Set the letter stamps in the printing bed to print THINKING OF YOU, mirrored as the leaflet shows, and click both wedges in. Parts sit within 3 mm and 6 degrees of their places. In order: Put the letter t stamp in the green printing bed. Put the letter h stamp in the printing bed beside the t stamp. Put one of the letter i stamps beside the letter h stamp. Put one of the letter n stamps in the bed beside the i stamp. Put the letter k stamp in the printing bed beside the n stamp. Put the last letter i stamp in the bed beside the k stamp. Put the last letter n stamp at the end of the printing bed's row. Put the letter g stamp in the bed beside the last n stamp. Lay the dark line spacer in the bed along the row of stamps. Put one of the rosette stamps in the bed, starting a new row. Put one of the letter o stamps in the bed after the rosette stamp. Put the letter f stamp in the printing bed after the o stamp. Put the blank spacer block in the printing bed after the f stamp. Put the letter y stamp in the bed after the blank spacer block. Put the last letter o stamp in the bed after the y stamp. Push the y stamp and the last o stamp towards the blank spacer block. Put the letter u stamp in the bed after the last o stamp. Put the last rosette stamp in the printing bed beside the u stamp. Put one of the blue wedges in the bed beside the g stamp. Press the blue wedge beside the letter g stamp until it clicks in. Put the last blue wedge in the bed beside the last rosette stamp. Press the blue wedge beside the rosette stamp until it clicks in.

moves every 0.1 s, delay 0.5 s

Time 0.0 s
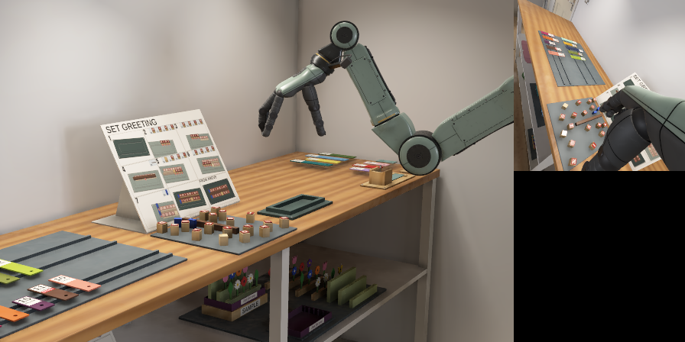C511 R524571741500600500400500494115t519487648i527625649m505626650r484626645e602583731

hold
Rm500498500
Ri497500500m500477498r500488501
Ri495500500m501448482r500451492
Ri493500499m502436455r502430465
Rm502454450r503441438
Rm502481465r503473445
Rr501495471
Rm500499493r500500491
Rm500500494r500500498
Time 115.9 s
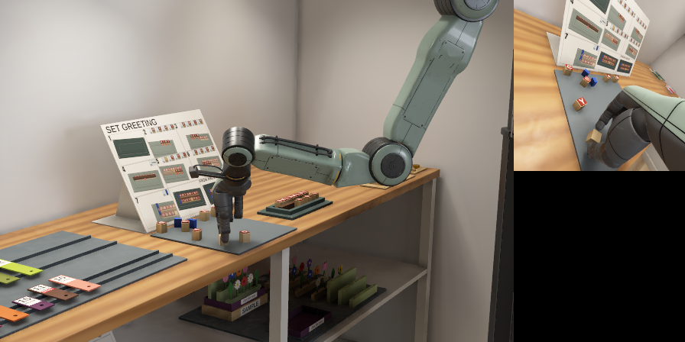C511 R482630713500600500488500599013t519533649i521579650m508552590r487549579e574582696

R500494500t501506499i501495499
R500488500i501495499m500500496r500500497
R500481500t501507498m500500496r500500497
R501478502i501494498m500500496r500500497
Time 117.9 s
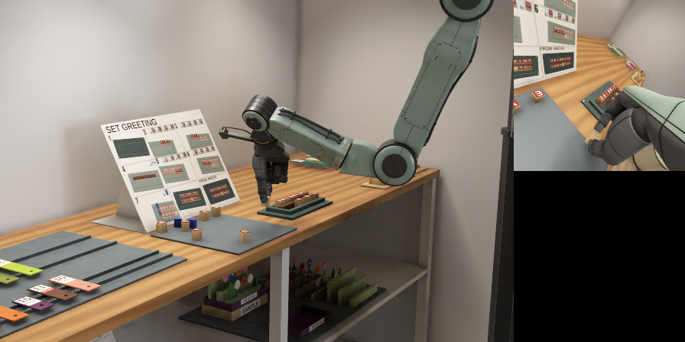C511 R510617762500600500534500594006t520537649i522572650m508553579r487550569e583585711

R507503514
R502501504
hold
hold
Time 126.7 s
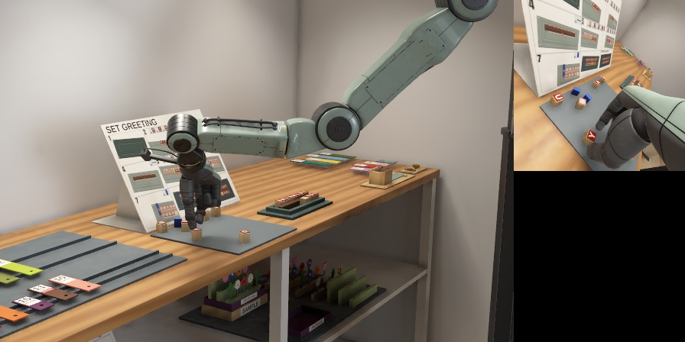C511 R465624721500600500533500595015t520532649i520579650m508553590r487548580e545562697

R500509500
R500507500t500502500i501498500
R500504500t500505500i501494500
hold
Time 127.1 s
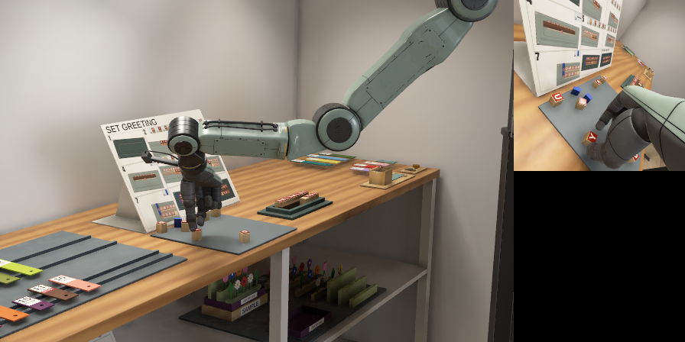C511 R465626722500600500533500595015t520532649i520579650m508553590r487548580e545563698

Rt500504500i500495500
Rt500504500
Rt500502499i500497499
Rt500505499i501493498m500500496r500500497
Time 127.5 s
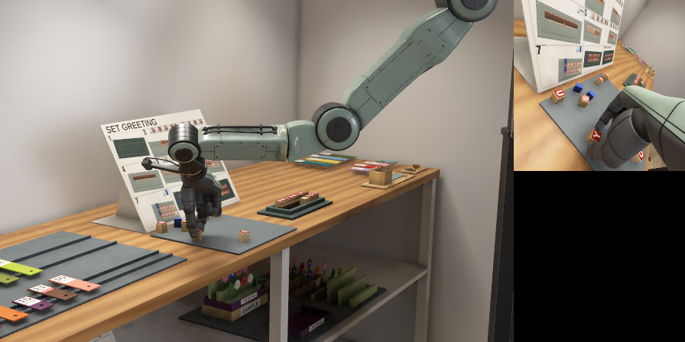C511 R465630723500600500533500595013t520533649i521578650m508553590r487548580e545563698

Rr500500496
R500499500t500506498i501493498m500500496
R500494500m500500496r500500496
R500487500m500500496
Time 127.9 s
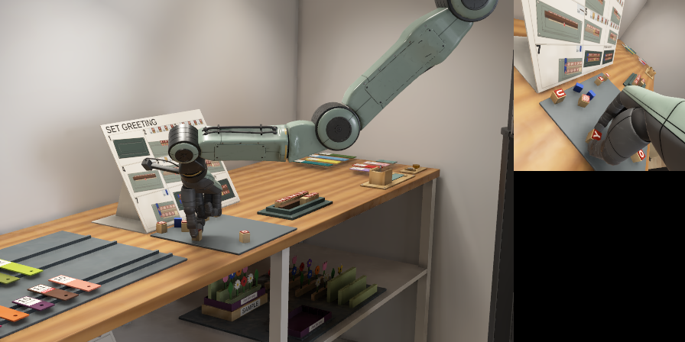C511 R465630723500600500533500595007t520537649i521574651m508553590r487548580e545563698

R500481500m500500496r500500497
R501478502m500500496r500501497
R505484511
R510492522500502499500m500500497r500501498
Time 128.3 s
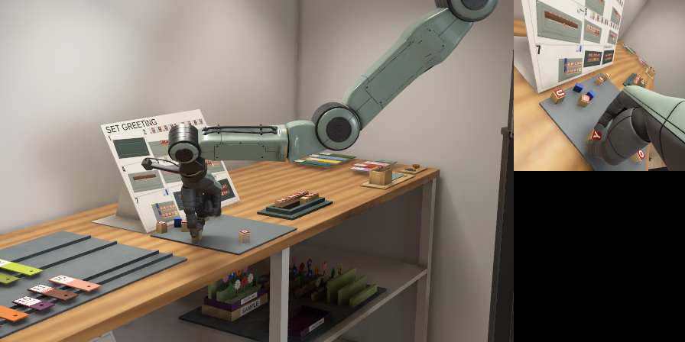C511 R465629723500600500533500595006t519537648i521572650m508553585r487548576e545563698

R517495536500504499500r500501498
R523493545500504500500
R528493550501505500500
R530494550501505500500
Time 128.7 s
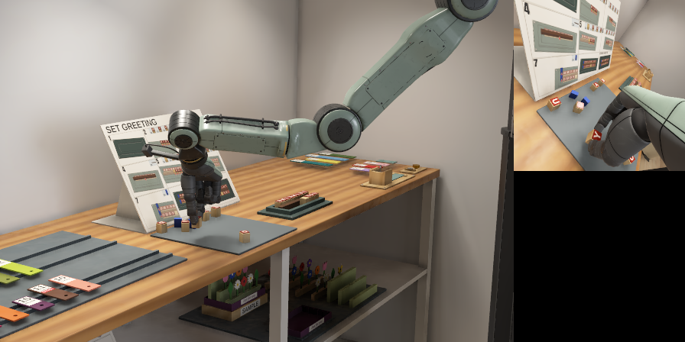C511 R466621723499600500533500595006t519537648i521572650m508553580r487549572e546563698

R531496548500505500500
R533497547500505499500
R535499546501506499500
R537500545501506499500
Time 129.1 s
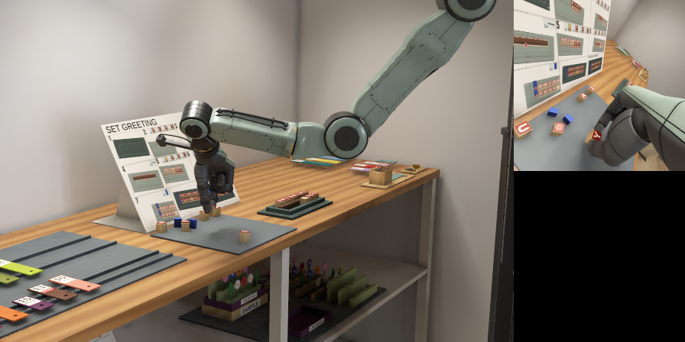C511 R474618740500600499537501593006t519537648i521572650m508553578r487550569e552569705

R538502543501505500500
R540503541501505500500
R542504540501505499500
R543506539501505499500
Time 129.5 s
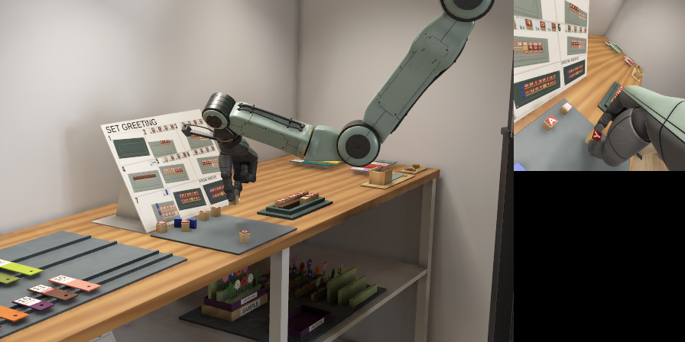C511 R489616761500600499545501589006t519537648i521572650m508553578r487550569e561575714

R543508536501505500500
R542508532501505500500
R534506525501504499500t502507499r500501500
R524505517501503499500
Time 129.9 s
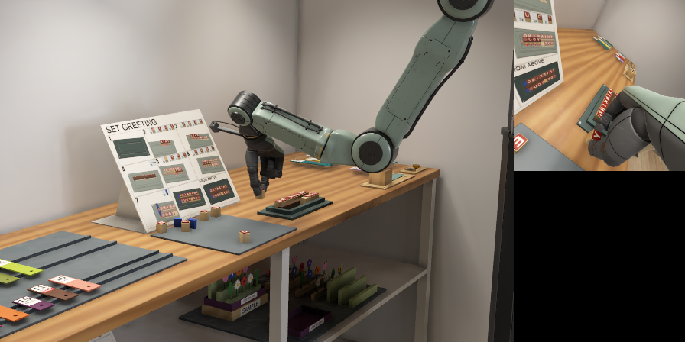C511 R507617780499600500552501585006t519537648i521572650m508553578r487550569e572580720

R512503509
hold
R500500500
hold
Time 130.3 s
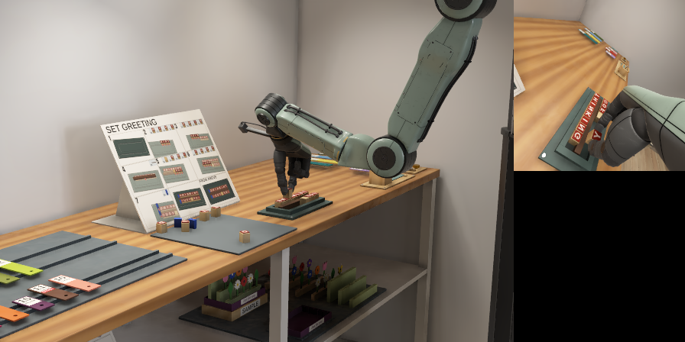C511 R527620795499600500558501581006t519537648i521572650m508553578r487550569e582584723

R500500500499500499500
R499502501497500495500t500506499
R497505503494499491500
R496508504493499489500
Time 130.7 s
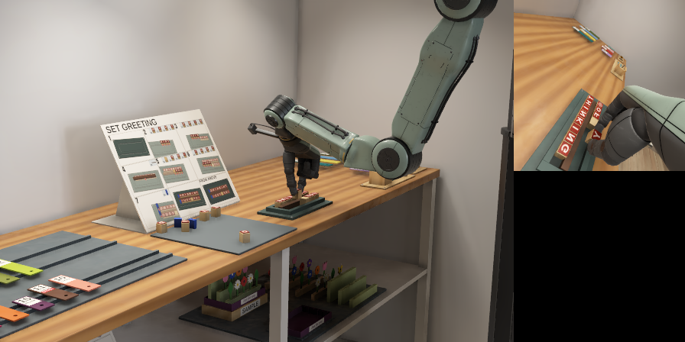C511 R531621798500600500559500580006t520537649i521572650m508553578r487551569e586584724

R496510503493500490500
R497508502496500494500
R499505501
R499502500
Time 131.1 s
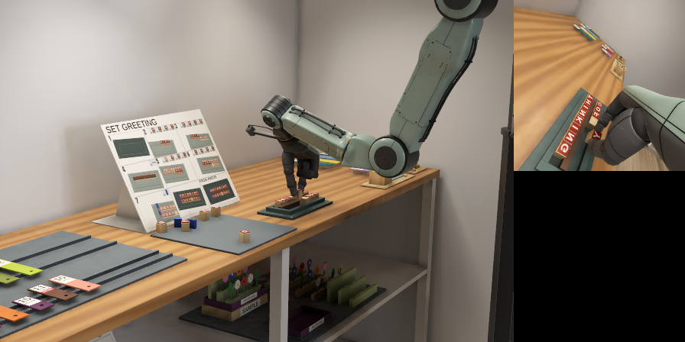C511 R531622798505600497559499581006t520537649i521572650m508553578r487551569e584584725

R498501501501500502500
R501502500505500508500
R505505497508500513500
R506506496507500511500
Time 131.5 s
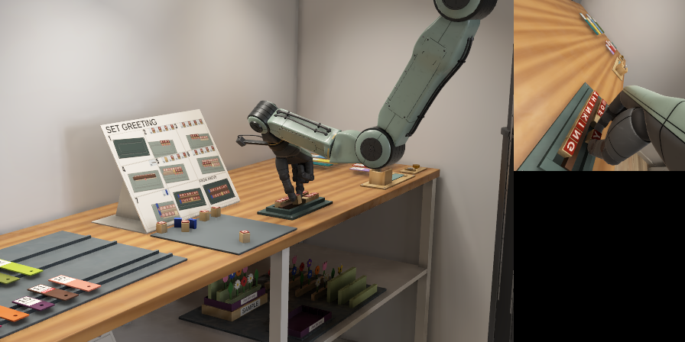C511 R530626799517598489559499581006t520537649i521572650m508553578r487551569e577579730

R504506497505500507500t500505499i500496499
R501505499t500502500i500499500
R500504500t500499500i500501500
hold
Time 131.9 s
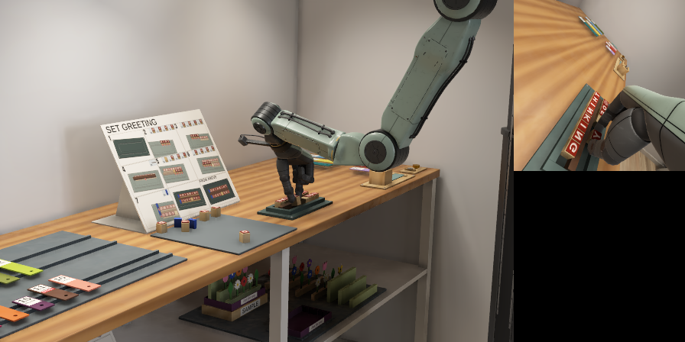C511 R530627800509599494559500581006t520537649i521572650m508553578r487551569e579581728

Rt500499500i500501500
Rt500499500
R500500500t500497500i499503500
hold
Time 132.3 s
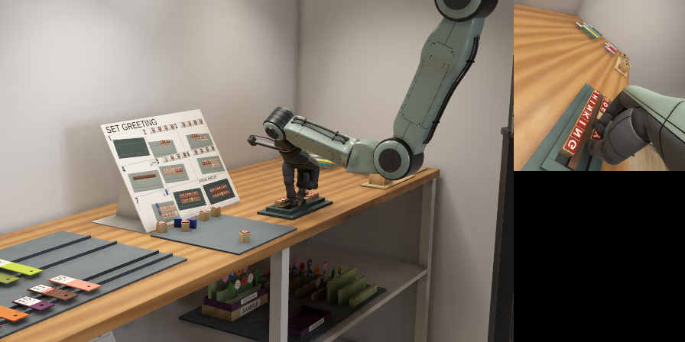C511 R531629799500600500559500581007t520537649i521573650m508553578r487551569e586585723

Rt500499500i499503500m500500502r500499503
Ri500502500r500498506
Rm500499508r500498507
R500499500i500501500r500499506
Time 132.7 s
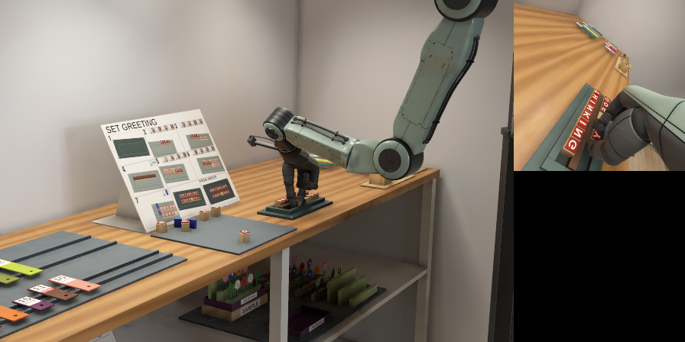C511 R531629799501600500559500581009t520535649i521574650m508553578r487551569e586585723

R500496500m500501505r500499504
R500492500m500500503
R500488500m500500503r500500502
R500486499500499500500i500501500m500500503
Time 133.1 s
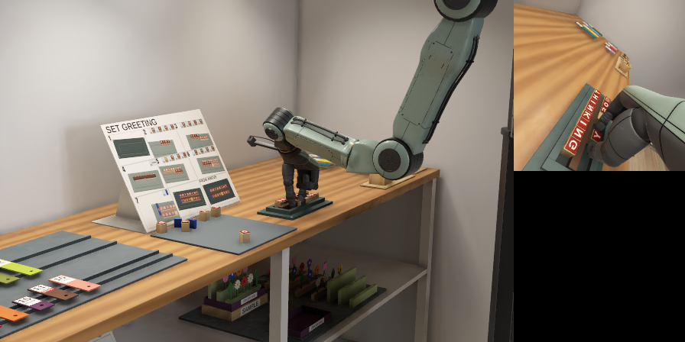C511 R531630799501600500559500581013t520533649i521577650m508553580r487549574e586585723

R497489494500494500500t500499500
R495494488500488499500
R492496480499481499500
R489495474499476499500
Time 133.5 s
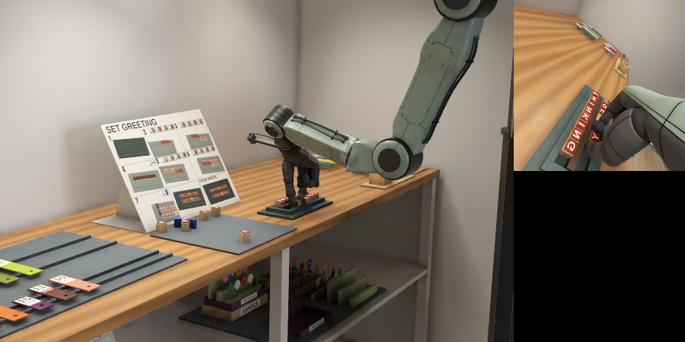C511 R531627799501600500559500581013t520534649i521578650m508552587r487548579e586585723

R488494471500473499500
R488495470500471499500
R487496470499471499500
R487497470499471499500
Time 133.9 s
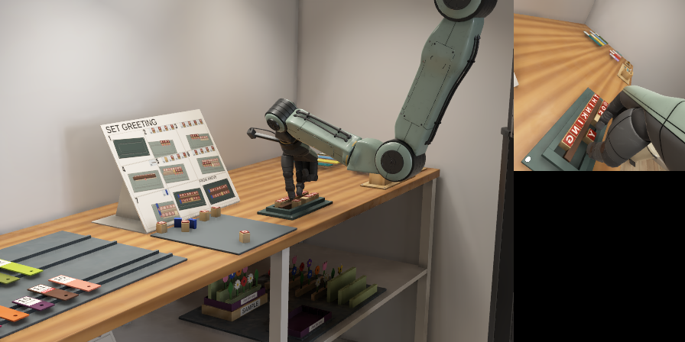C511 R529623795501600500547499588014t519533649i521579650m508553589r487549580e587585722

R487497470500471499500
R488498470500471499500
R488498470500471499500
R487499469500471499500
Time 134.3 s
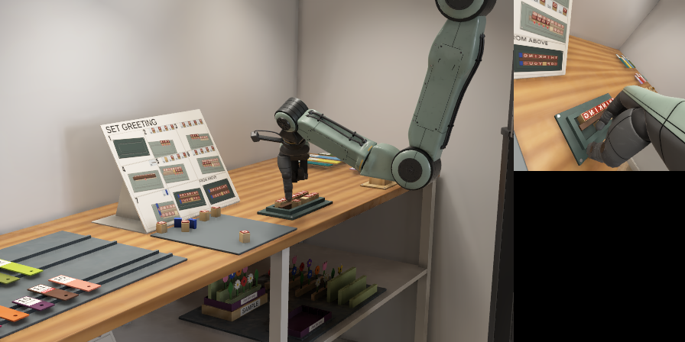C511 R524621782504600501507499600014t519533649i521579650m508553589r487549580e596589714

R487500469500471500500
R487500470500471500500
R488501470500472499500
R487502469500472500500
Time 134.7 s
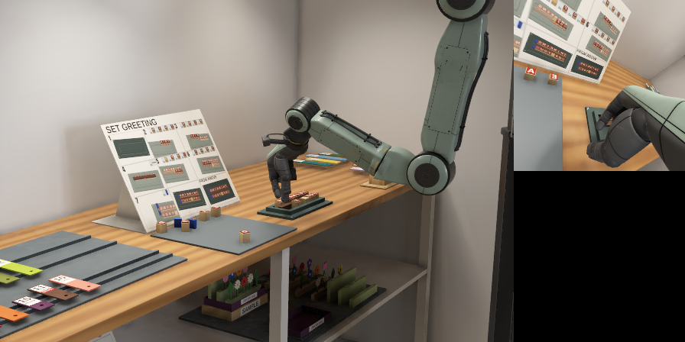C511 R518619769506600503462499593014t519533649i521579650m508553589r487549580e603590709

R487503469500471500500
R488503469500471500500
R488503470500471500500
R488504470500471500500
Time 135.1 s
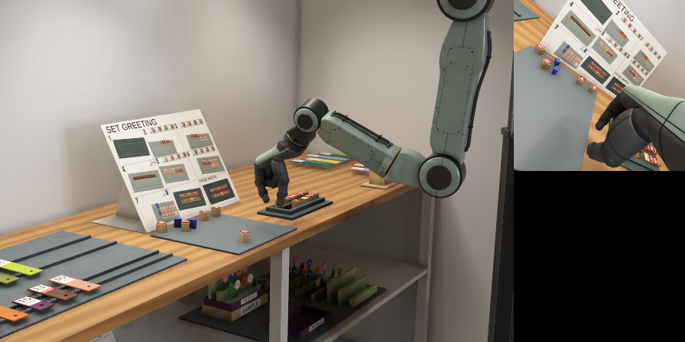C511 R512619756505600507426499567014t519533649i521579650m508553589r487549580e609591706

R487505470500471500500
R487506469500471500500
R488506470500472500500
R489506473500474501500
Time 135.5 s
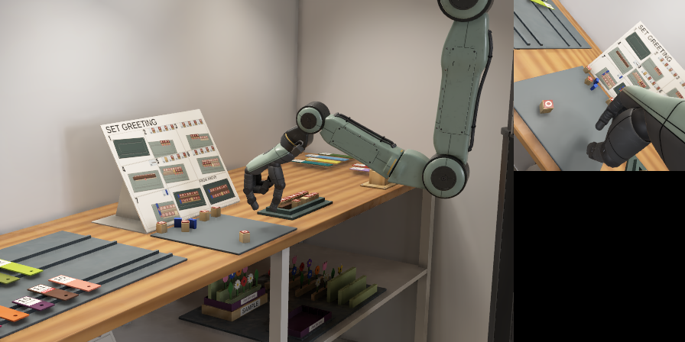C511 R506620742503599511404499529014t519533649i521579650m508553589r487549580e611591705

R492505479500479501500
R495504485499485500500
R497502492499492500500
hold
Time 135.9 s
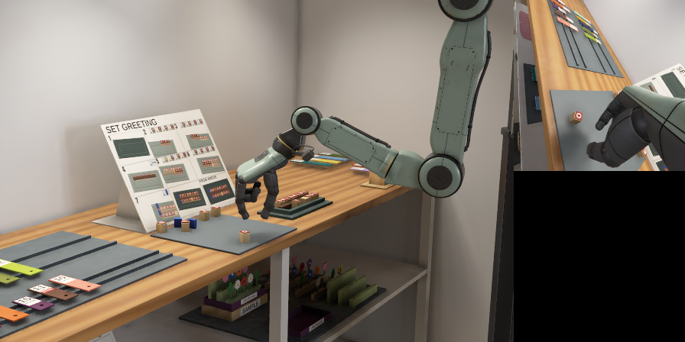C511 R500622729498599513401500484014t519533649i521579650m508553589r487549580e609591705

hold
R500500500
R499501499
R496503497500499500500
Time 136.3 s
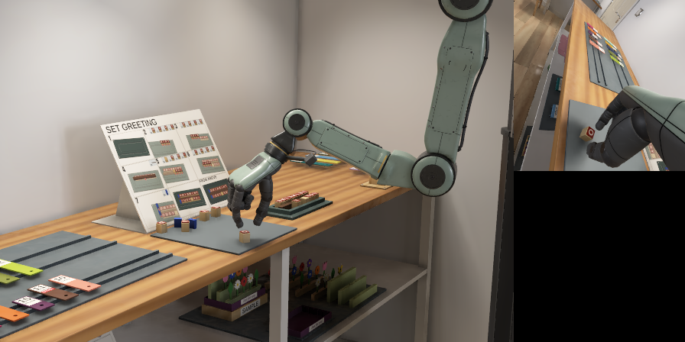C511 R496624721493599513410499457014t519533649i521579650m508553589r487549580e605591706

R494506496500498500500
R496509497
R499511499
R500510500
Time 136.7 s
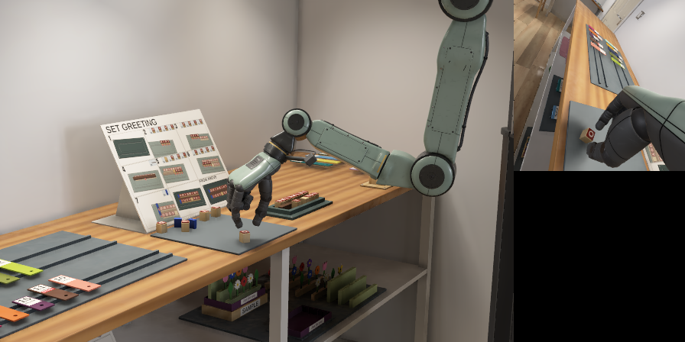C511 R496624720493599512410499456014t519533649i521579650m508553589r487549580e604591707

R500507500t500503500i500497500
R501504500t500507500i500494500
hold
Rt500504499i500497499
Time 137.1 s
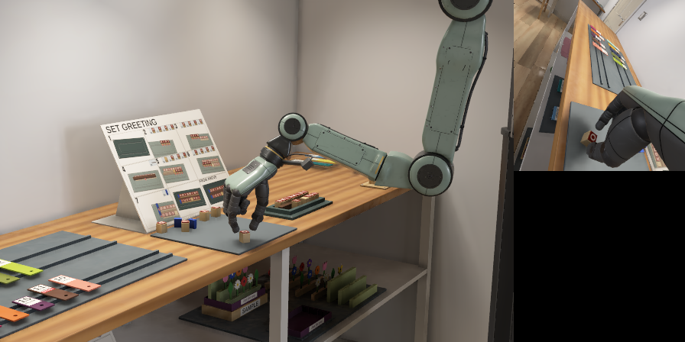C511 R494627719493599512411499455014t519533649i521579650m508553589r487549580e603590707

R500499500t500506498i501493498m500500497r500500497
R500494500t500507498m500500496r500500496
R500487500
R500481500m500500496r500500497
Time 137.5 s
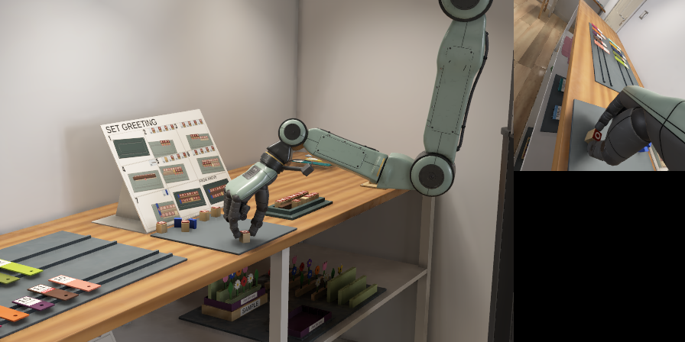C511 R494630719493599512411499455008t520537649i521576650m508553589r487549580e604590706

R500478502500499500500m500500496r500500497
R504483511500498499500t501506498m500500496r500500497
R509490523500496499500m500500496r500500497
R514492536500493500500m500500496r500501497
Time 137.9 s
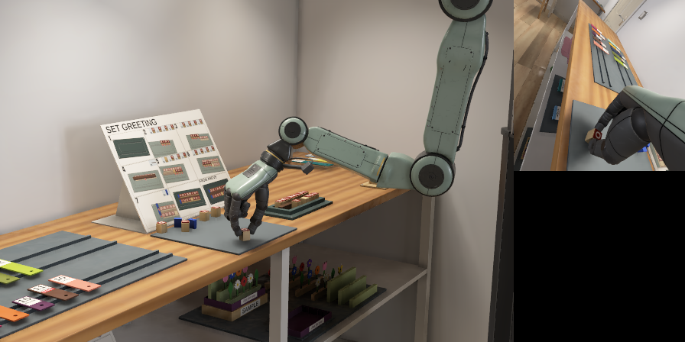C511 R494628719493599512411499455005t519539649i521574650m508553586r487549577e604590706

R519492546500491500500
R521493552500490499500
R522495555500490499500r499501498
R522497555500490499500
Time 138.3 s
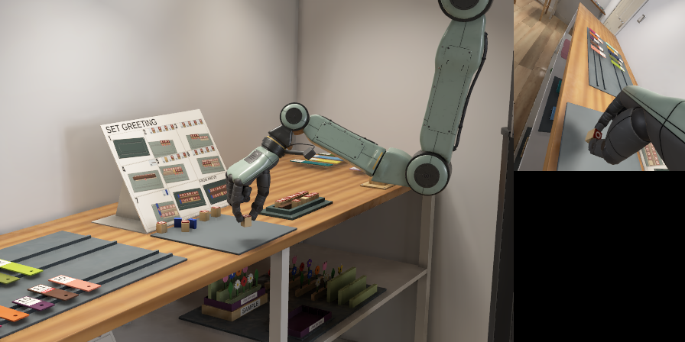C511 R496620722493599512412499453005t519539648i521574650m508553581r487549573e602590708

R522500555500490499500
R522503555500490499500
R522505555501490499500
R522507554501490499500
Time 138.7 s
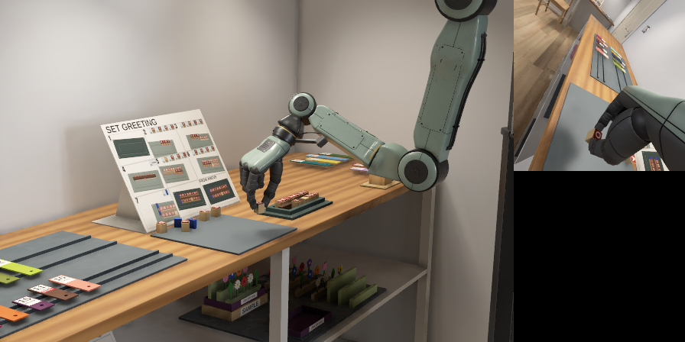C511 R505617743490599511419499441005t519539648i521574650m508553578r487550571e599589713

R520509550501490499500
R516509540501492499500
R511507528500495499500
R506503514
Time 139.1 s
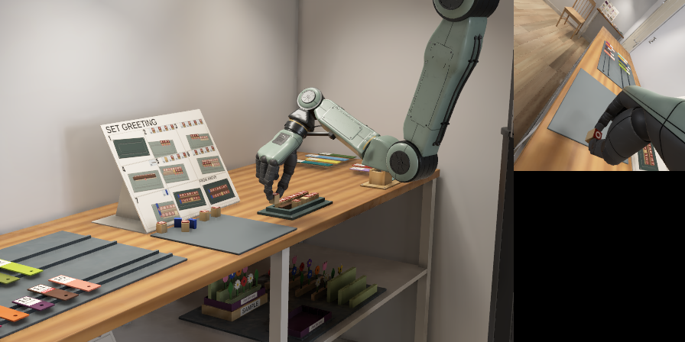C511 R515617767488599509429498429005t519539648i521574650m508553578r486551569e595587725

R502501503501499499500
R500500499
hold
R499500501500501499500
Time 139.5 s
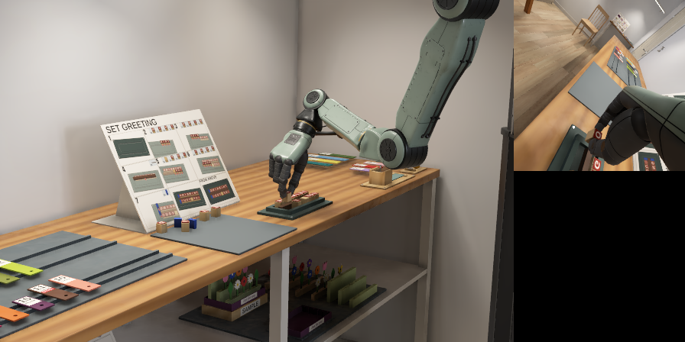C511 R524621786487599507440498420005t519539648i521574650m508553578r486551569e592582739

R498502502498501495500
R496505502495500491500
R495509502493499490500
R496510503493500490500
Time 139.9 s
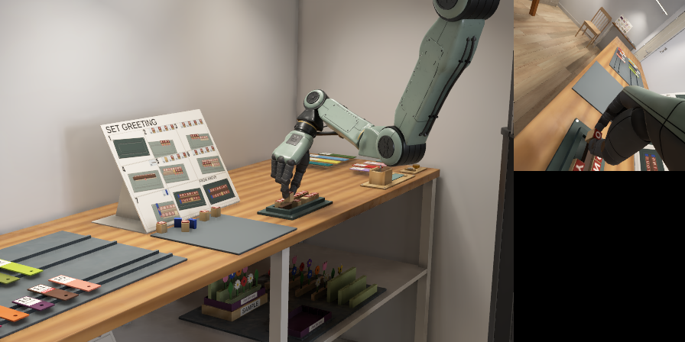C511 R525621788488599507441499419005t519539648i521574650m508553578r486551569e591581741

R498507502496500494500
R499504501499500498500
R499502500
R498501501502500502500
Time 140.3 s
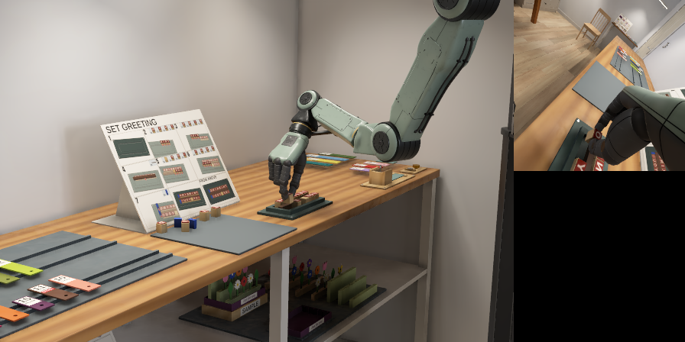C511 R524623789497600502441500420005t519539648i521574650m508553578r486551569e588578744

R501503500505500508500t502505499
R505505497508500513500
R505505496508500512500
R504504497505500507500t500504499i500496499
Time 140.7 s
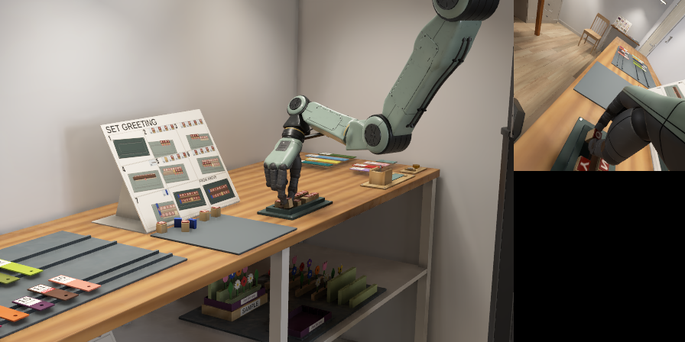C511 R523626790505600496441500420005t519539648i521574650m508553578r486551569e584574749

R501503499t500502500i500499500
R499503500t499500500i500501500
Rt500499500
Ri500501500
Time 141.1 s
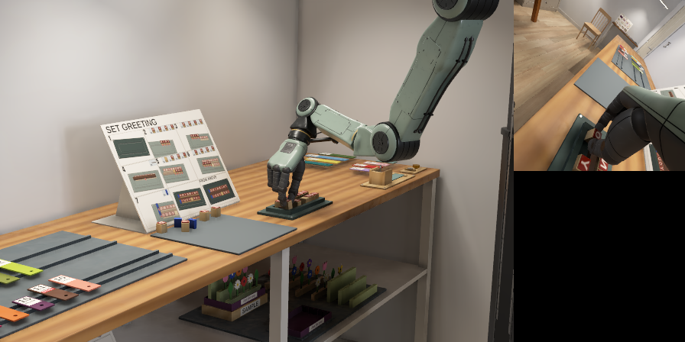C511 R524628789492600505441499419006t520539648i521574650m508553578r486551569e588578744

Rt501499500i500501500
Rt500498500i499503500
hold
hold
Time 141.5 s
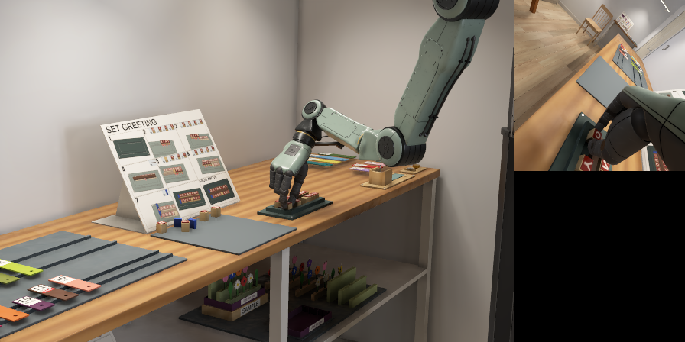C511 R524629789488599508441499419007t520538649i521574650m508553578r486551569e591581741

hold
Ri500501500
R500500500
R500497500m500500502r500499503
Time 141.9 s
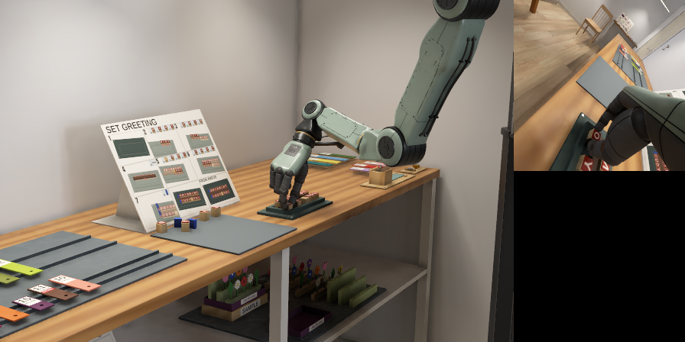C511 R524629789488599508441499419010t520536649i521576650m508553578r486551569e591581741

R500494500m500499506r500499506
R500491500t500499500m500500505r501499507
R499490498m500500503r501499506
R494492490m500500503r500499505
R489496482
R486500478m499500503r500500502
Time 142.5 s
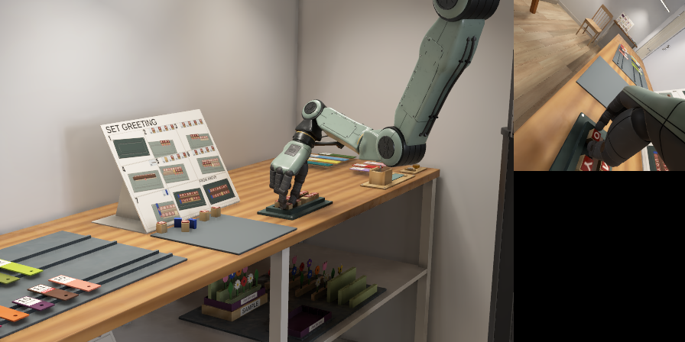C511 R524628789488599508441500419011t520535649i521578650m508553578r486550570e591581741

R486503478m499500503
R492508486
R498511496m500500503
R501509501m500501502
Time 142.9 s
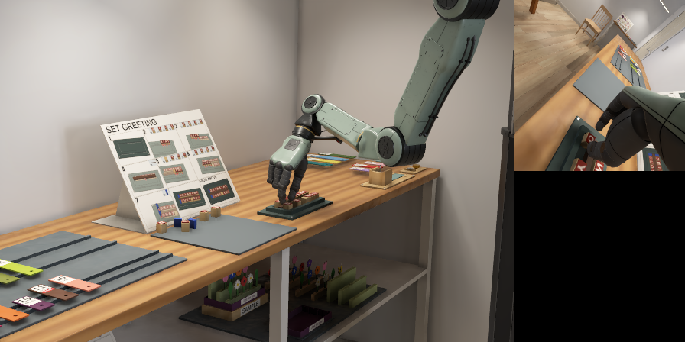C511 R523625787488599508441499419012t520534649i521578650m509552584r487549578e591581740

R502505504
R505502508
R509500513
R510499516
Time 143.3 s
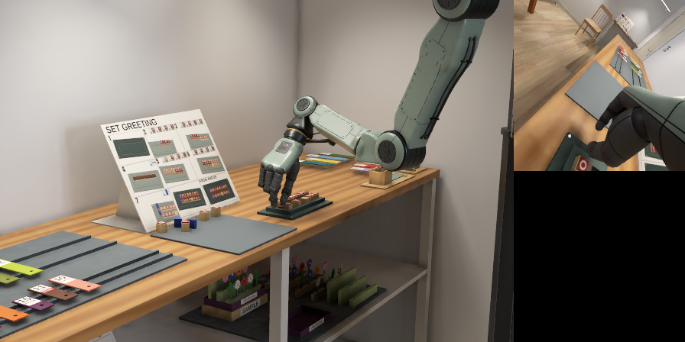C511 R517626779489599508441500420012t520534649i521578650m508552588r487549580e590582736

R510500516
R510500516
R509500515500500500500
R507500511
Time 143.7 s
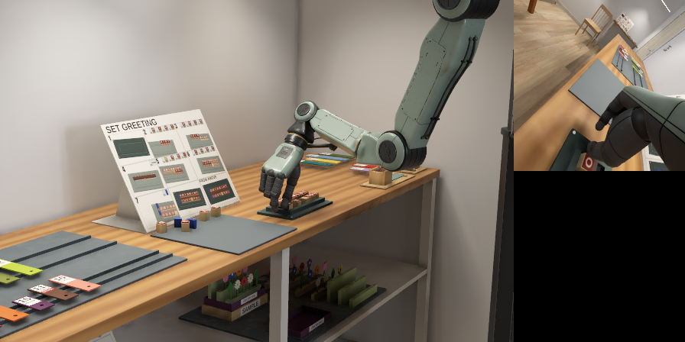C511 R518629781488599508441499419012t520534649i521578650m508553589r487549580e591582736

R504499506
R501498502
R500498499t499498500
hold
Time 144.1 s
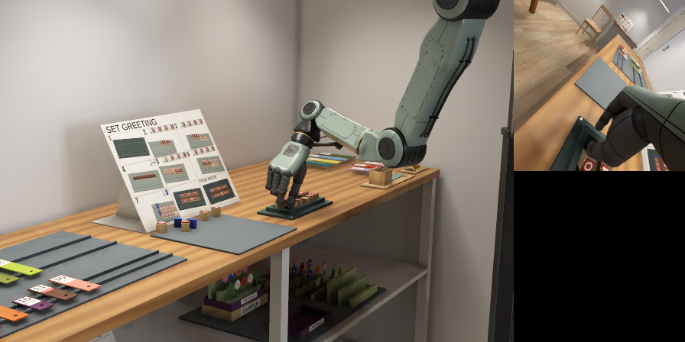C511 R523629788488599508441499419012t520534649i521578650m508553589r487549580e591581740

hold
hold
R500497500
R500493500
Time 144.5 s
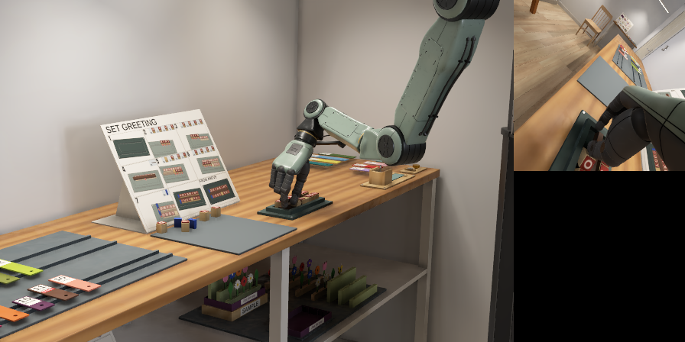C511 R525628791488599508441499419011t520535648i521578650m508553589r487549580e591580742

R500490500
R498490499500501500500t500499500i499501500
R490491494500506500500
R481493486500511500500i500501500
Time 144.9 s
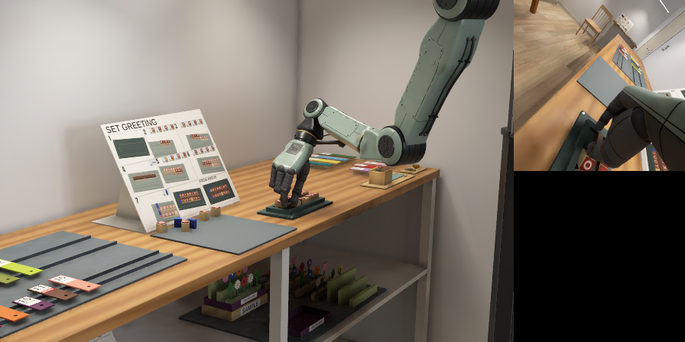C511 R525628791488599508441499419013t519534648i521578650m508553589r487549580e591580742

R470494478500518500500
R460493472500523500500
R455493469500526500500
R454494468500527501500
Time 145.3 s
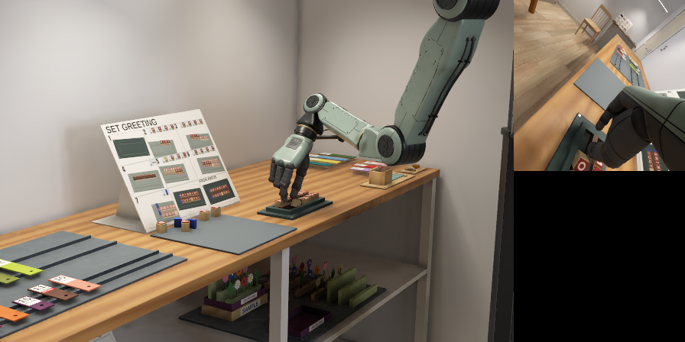C511 R524624790488599508439499421013t519533648i520579650m508553589r487549580e591580742

R454495468500527501500
R455497468501527501500
R456498469501526502500
R457499470501526502500
